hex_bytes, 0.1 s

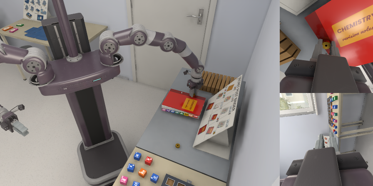R -607 796 642, 84 19 -51, -22 98 0, 17. L 321 957 1054, 0 100 -1, -90 0 -44, 25. Base. Camera 1016, -3 66 75, 100 5 0

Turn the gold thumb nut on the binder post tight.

800800800800800800D068018008008067EBAB5D78800800800
